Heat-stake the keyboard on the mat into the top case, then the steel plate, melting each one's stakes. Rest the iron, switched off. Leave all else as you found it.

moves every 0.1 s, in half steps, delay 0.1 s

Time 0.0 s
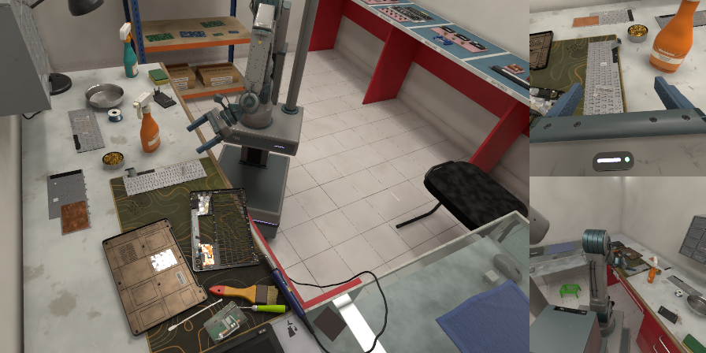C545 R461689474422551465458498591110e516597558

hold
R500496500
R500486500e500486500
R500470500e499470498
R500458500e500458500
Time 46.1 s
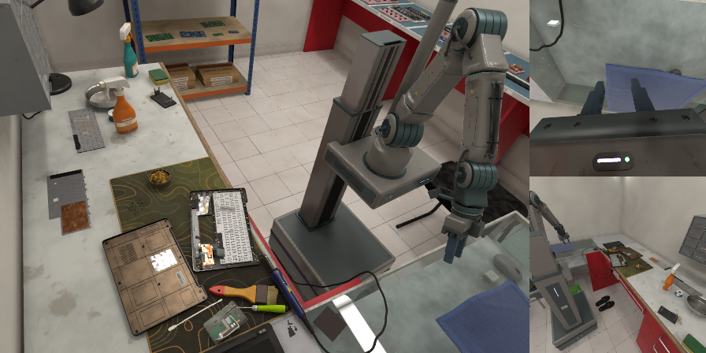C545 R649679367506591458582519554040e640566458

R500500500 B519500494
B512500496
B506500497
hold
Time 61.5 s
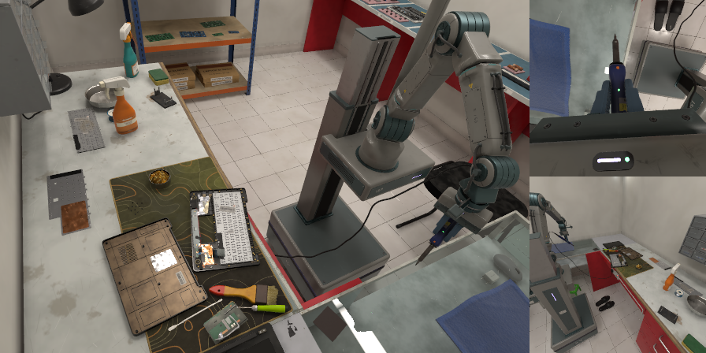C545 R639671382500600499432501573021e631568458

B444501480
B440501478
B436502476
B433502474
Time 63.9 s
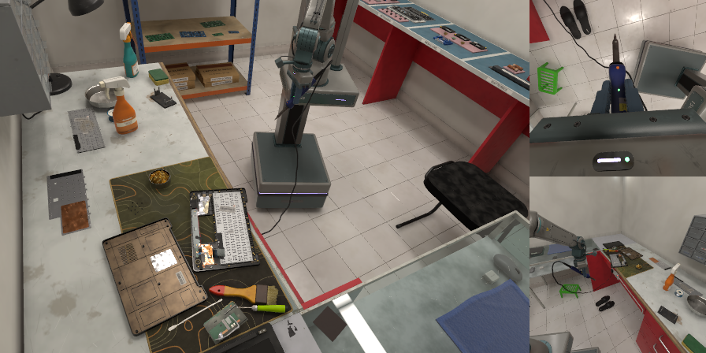C545 R549671526499600499464501593021e569568602

B501500495
B509500487
B519500475
B528499462
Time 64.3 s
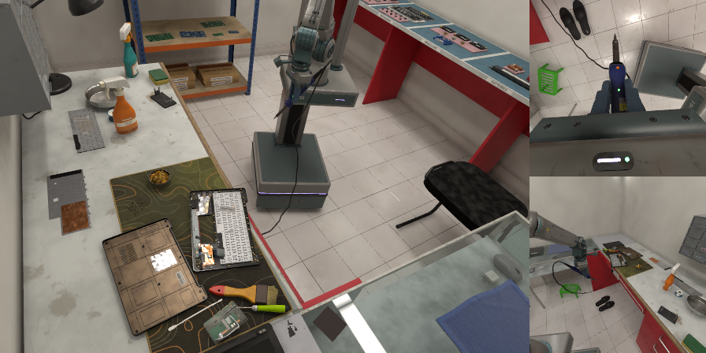C545 R547670525499600499465501594021e569568601

R499500497 B536498450
B544498442
R498500499 B551497436
B556496429
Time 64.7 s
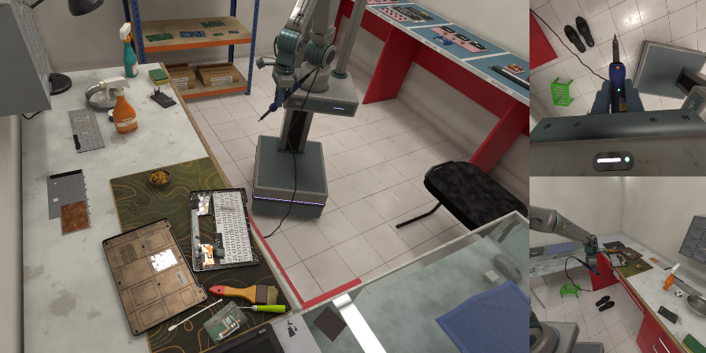C545 R528670512499600499481501598021e562568583

R498500500 B559495423
B562495422
B564495421
B565495421
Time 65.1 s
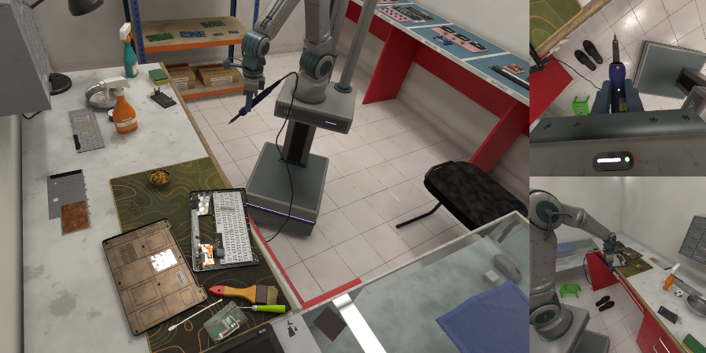C545 R498671501499600499505501600021e548568562

B563495422
B560495426
B556495432
B551496440
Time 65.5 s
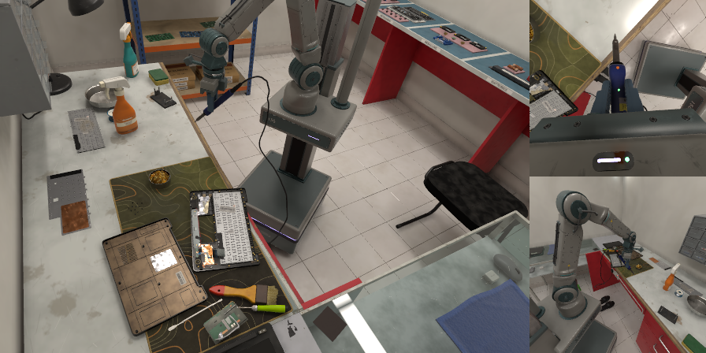C545 R468671498499600500528501596021e530568546

B545497449
B538497458
B529498466
B520498478
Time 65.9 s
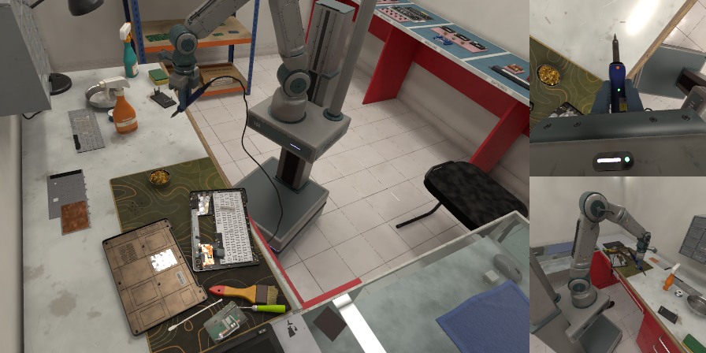C545 R448671498499600500541501591021e517568537

R503498501 B511499489
R504498499
hold
hold
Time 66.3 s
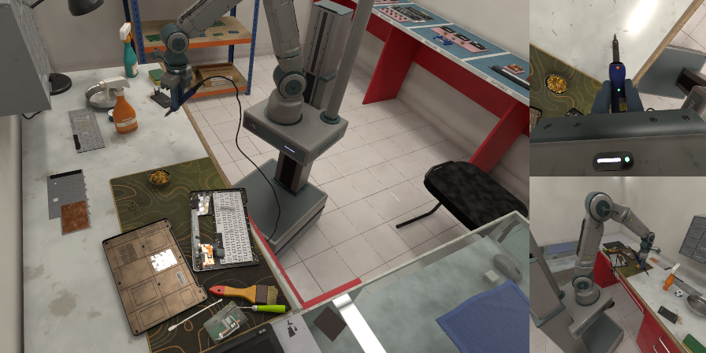C545 R446671498499600500543501590021e515568536

hold
hold
hold
hold
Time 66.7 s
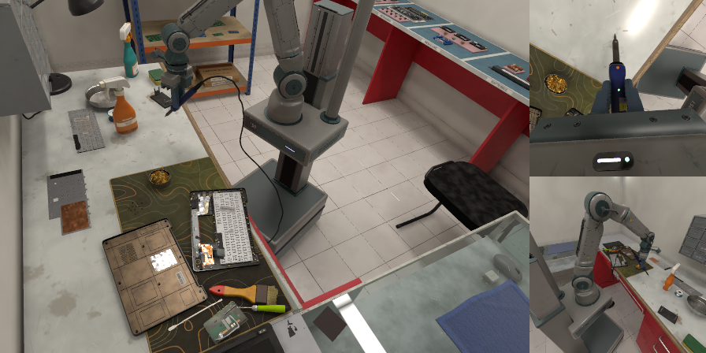C545 R446671498499600500543501590021e515568536

hold
hold
hold
B500500500
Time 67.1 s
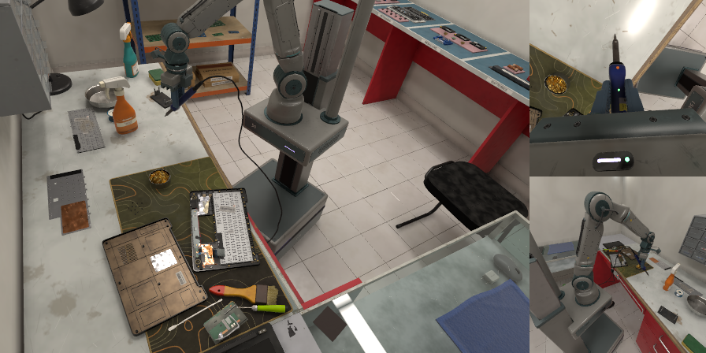C545 R446671498499600500543501590021e515568536

E506500
E526501
E556502
E589503
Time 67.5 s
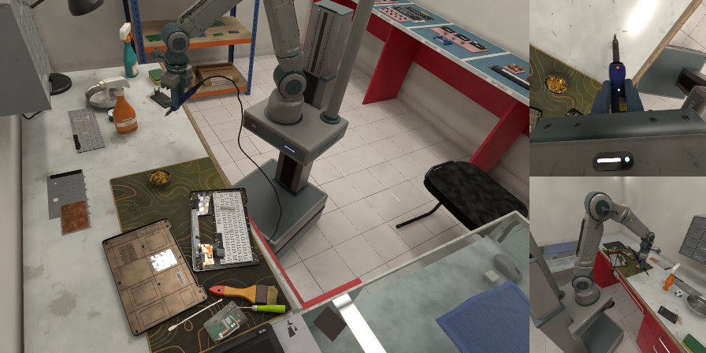C545 R446671498499600500543501590021e515568536

E618505
E639506
E650506
E650506
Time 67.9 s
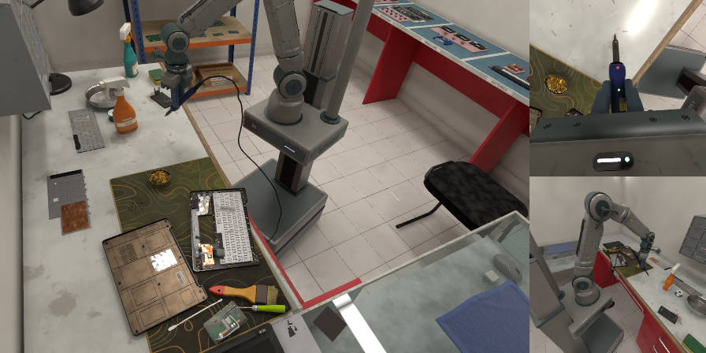C545 R446671498499600500543501590021e515568536

E638506
E616505
E586503
E551502
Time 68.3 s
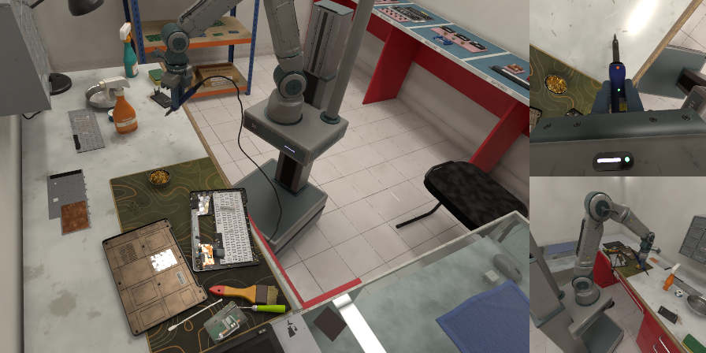C545 R446671498499600500543501590021e515568536

hold
hold
hold
hold
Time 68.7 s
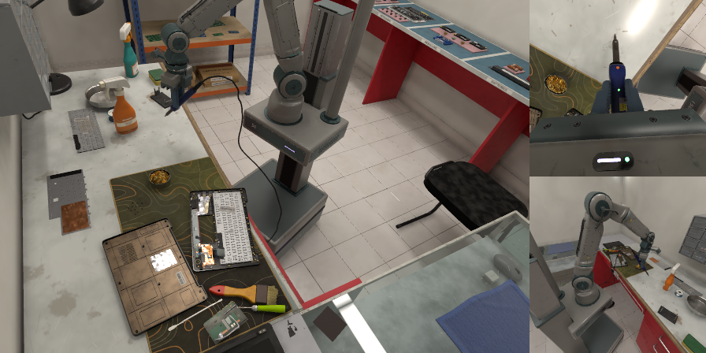C545 R446671498499600500543501590021e515568536

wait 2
R514500489500496500500
R531502475500490500500
R556502454500482500500
R576502438500474500500
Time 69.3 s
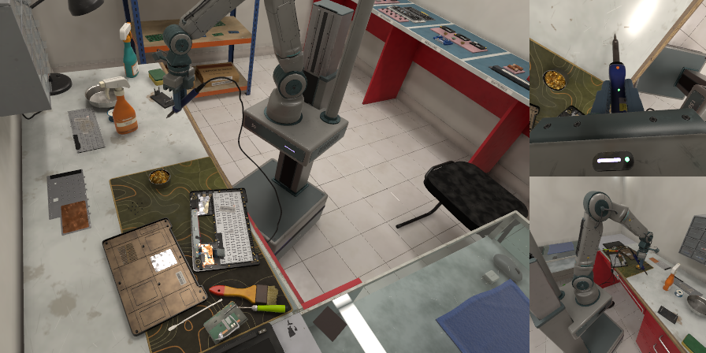C545 R450671495498600500538501592021e518567535

R587504426500470500500
R591506422500470497500
R593506424500470497500
R593504424500470500500
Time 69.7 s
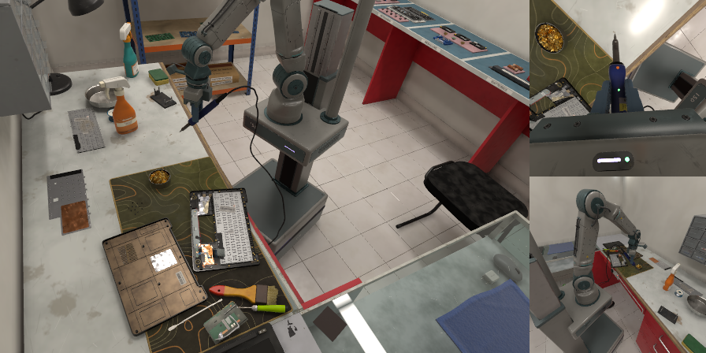C545 R467672480498600500520500598021e522566533

R593504424500470500500
R591504422499468498500
R591506422499468498500
R591506422499470498500
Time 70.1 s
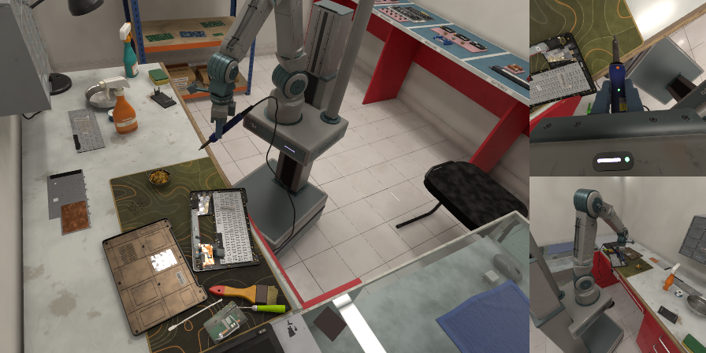C545 R489673461498600499493501600021e525567527

R591504422500470500500
R590504426502470499500
R579506435499474498500
R560510448499480498500
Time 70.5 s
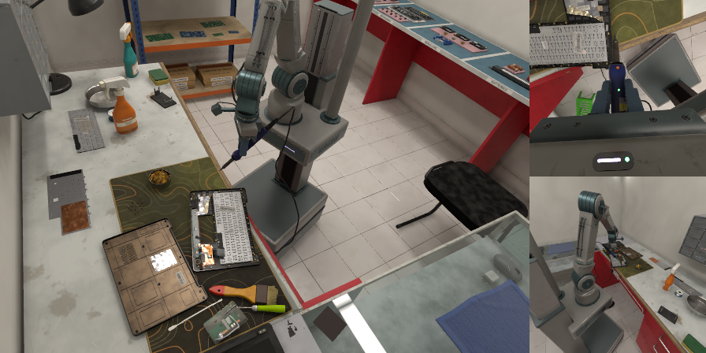C545 R507674447499600500474500596021e524568521

R534510472499488498500
R510508490
R500504500
hold
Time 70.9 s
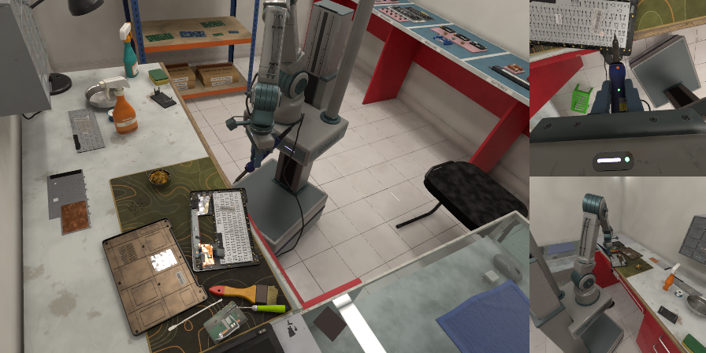C545 R516677439499600499464501593021e522570515

hold
hold
hold
hold
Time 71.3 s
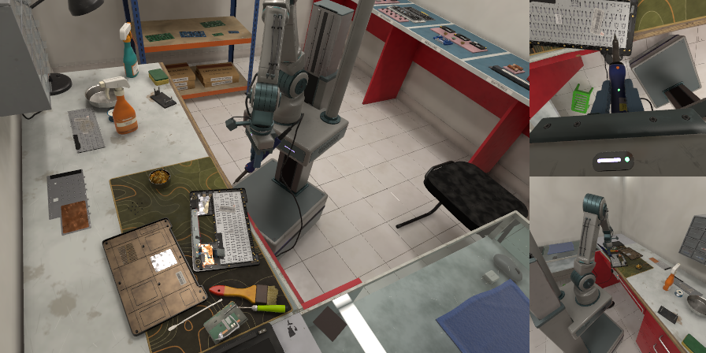C545 R515677439499600499464501593021e522570515

hold
hold
R488510505
R475522510503502500500
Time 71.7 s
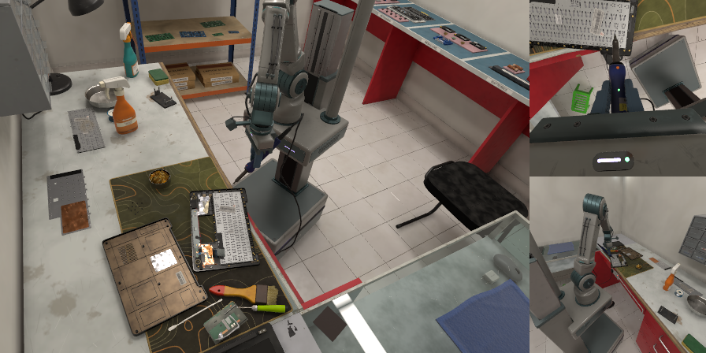C545 R515677439499600498464501593021e522570515

R456538516
R448548519502502499500
R459544516
R475534510
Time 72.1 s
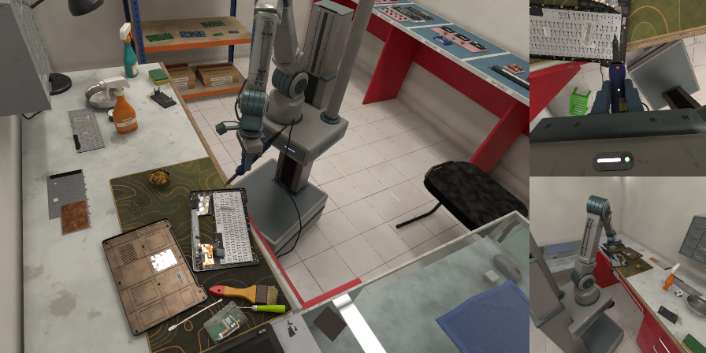C545 R507685442499600500466500594021e517572513

R490522503
R496516501500502500500
R500510500
R500506500
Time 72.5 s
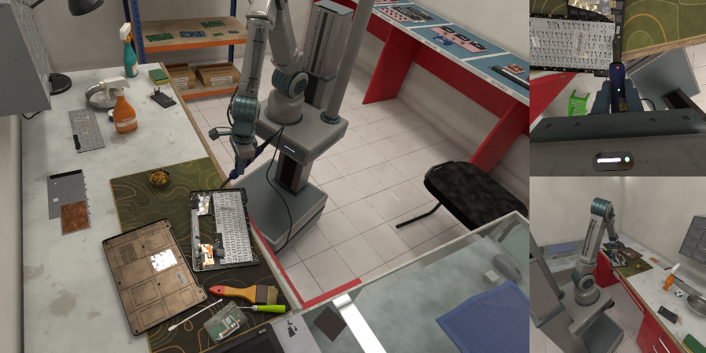C545 R504691444500600500467500594021e514574511

hold
R501500502
hold
hold
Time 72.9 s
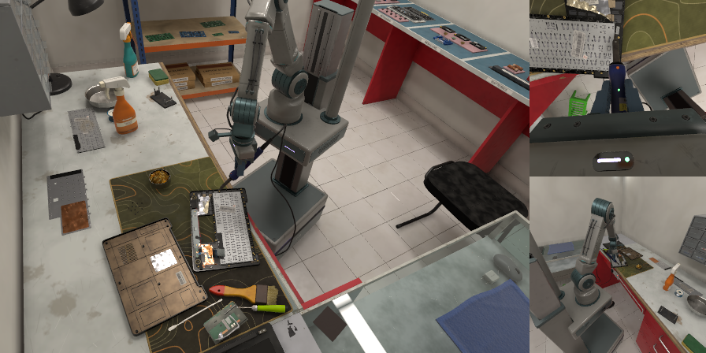C545 R504692444500600500467500594021e514575511

hold
hold
hold
hold
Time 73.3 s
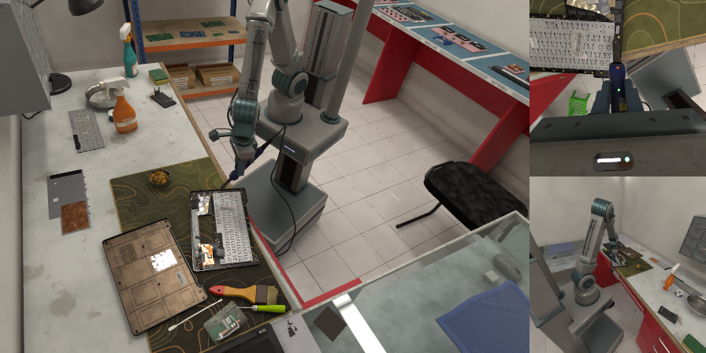C545 R504691444499600500467500594021e514575511

hold
hold
hold
hold
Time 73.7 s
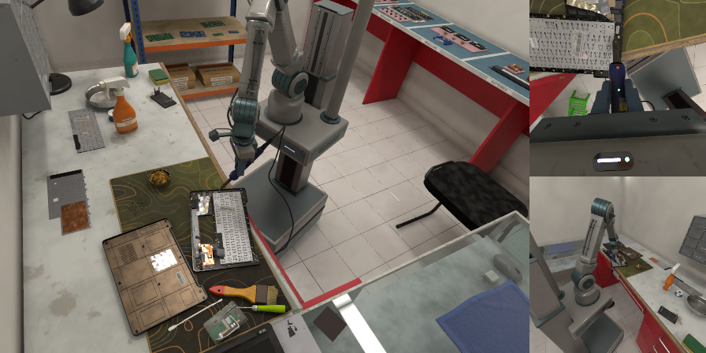C545 R504691444499600500467500594021e514575511

hold
hold
hold
R500502500
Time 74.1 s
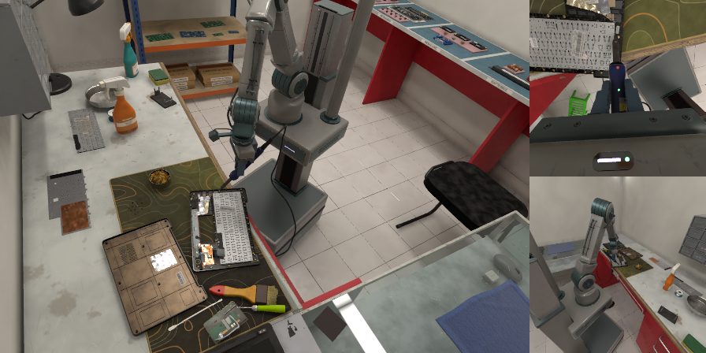C545 R504691444499600500467500594021e514575511

R500506497
R502508499
R500506500
hold
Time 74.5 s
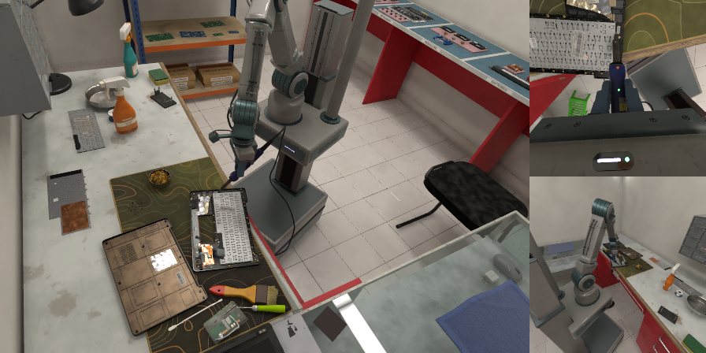C545 R504693443499600500467500594021e514575510

hold
hold
hold
hold
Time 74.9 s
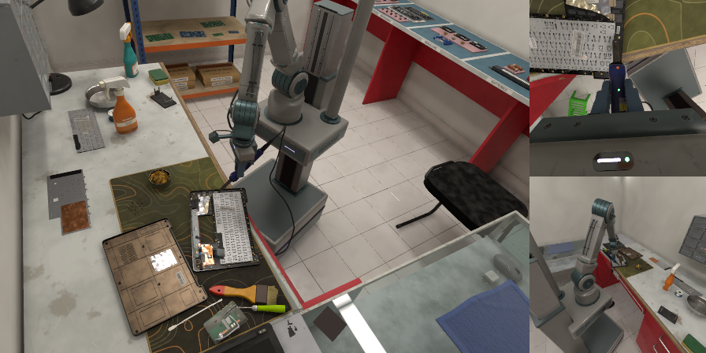C545 R504693444499600500467500594021e514575510

hold
hold
hold
hold
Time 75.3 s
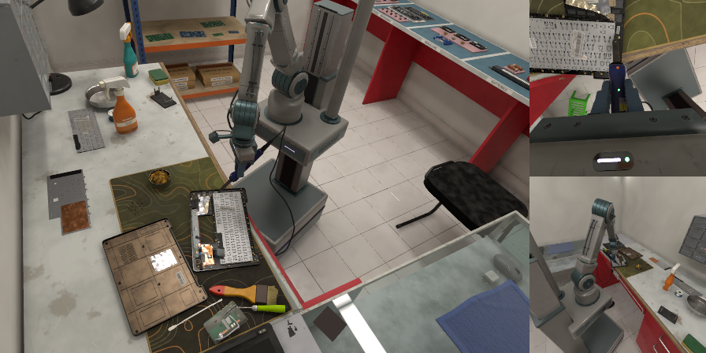C545 R504693444499600500467500594021e514575510

hold
hold
R500500500
hold
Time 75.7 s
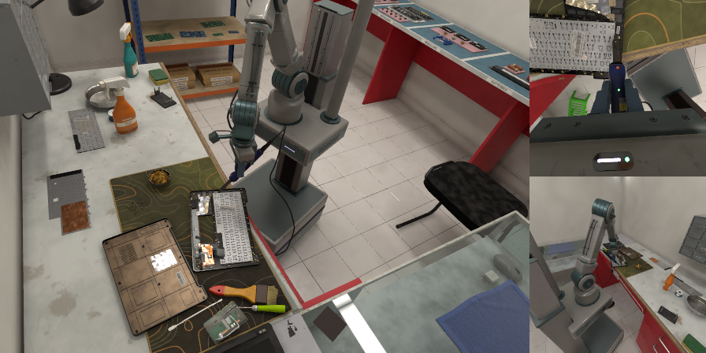C545 R504693444499600500467500594021e513575510

hold
hold
hold
R500502500
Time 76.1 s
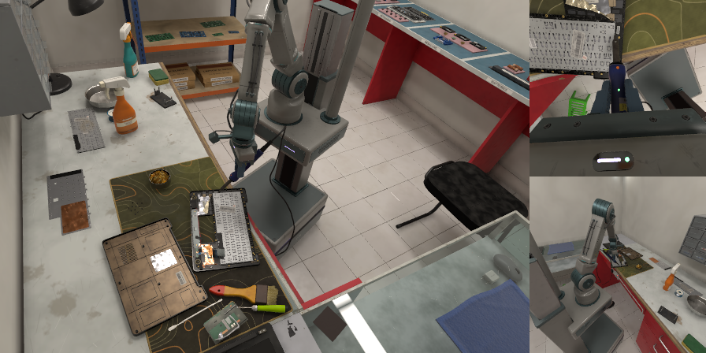C545 R504693443499600500467500594021e513575510

hold
hold
hold
hold
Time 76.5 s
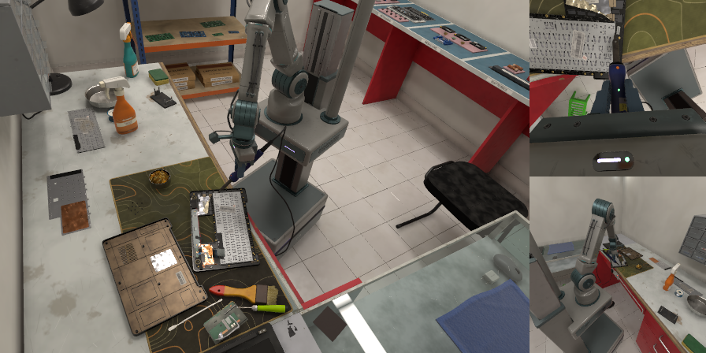C545 R504693443499600499467500594021e513575509

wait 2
R501496502
R504492502
R517492504
R528496506
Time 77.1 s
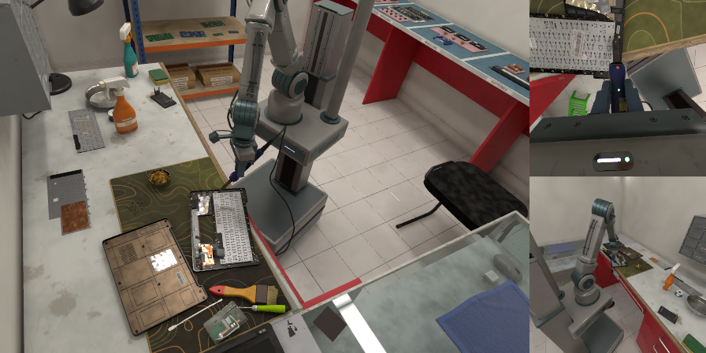C545 R504693444500600500467500594021e514575510

R521500503
R507502502
R498504501
R500504500
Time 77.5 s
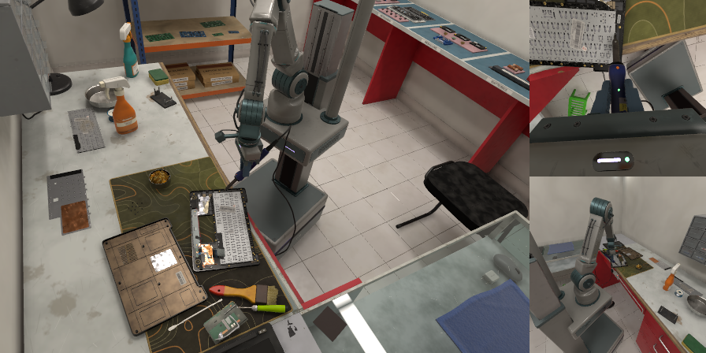C545 R508693444499600500467500594021e516574510

hold
hold
hold
hold
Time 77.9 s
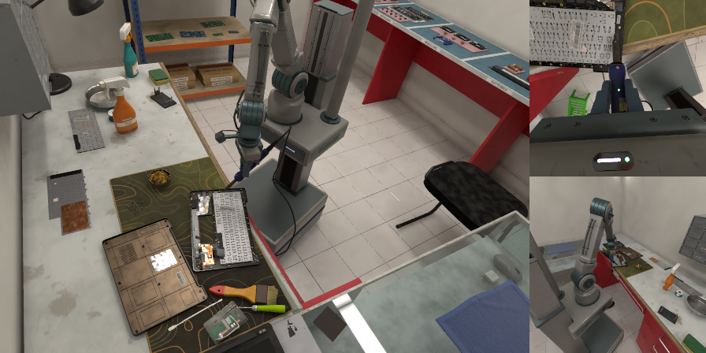C545 R508693444499600500467500594021e516574510

hold
hold
hold
hold
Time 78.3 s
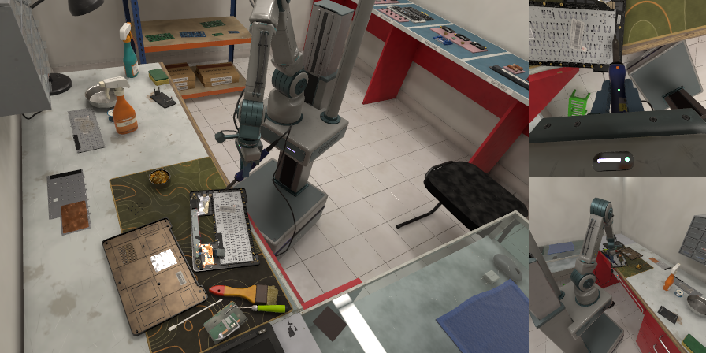C545 R508693444499600500467500594021e515574510

hold
hold
hold
hold
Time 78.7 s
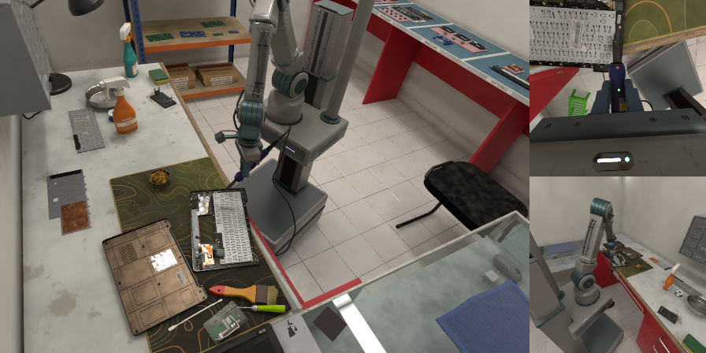C545 R508693444499600500467500594021e515574510

hold
R501502502
hold
hold
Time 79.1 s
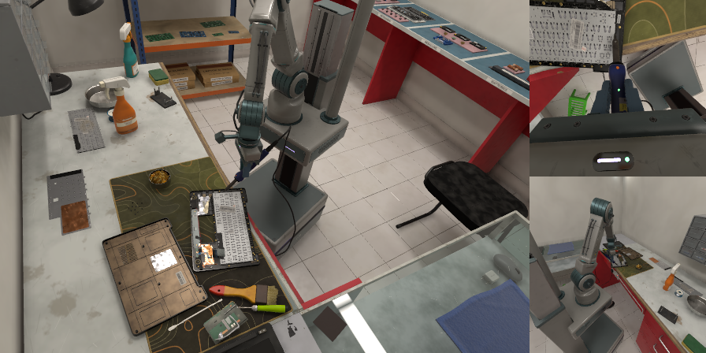C545 R508693444499600499467500594021e516574510

hold
hold
hold
hold
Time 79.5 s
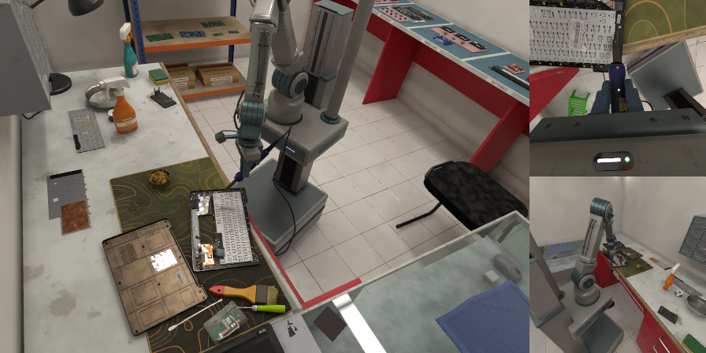C545 R508693444499600499467500594021e516574510

hold
hold
R500496500
R503492500
